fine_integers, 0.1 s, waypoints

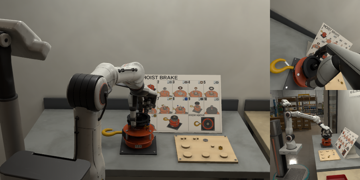R 629 -2 969, 1 0 -100, 100 -9 1, 101, tips 22 4 177, 34 126 178, 9 126 178, -14 61 79, -31 60 72. Base. Camera -734 -374 1648, 90 26 -36, 27 -96 0
62920,-164,96862,23174,21144,52,10082,2215,402,17679,3396,12580,17781,902,12648,17769,-1442,6107,7938,-3120,5955,7208,0,0,0

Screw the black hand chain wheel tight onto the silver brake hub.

62879,-193,96811,23145,21176,33,11780,2132,-367,17667,3427,13614,17777,908,13559,17776,-1442,5907,8438,-3070,5755,7608,-10,6,0
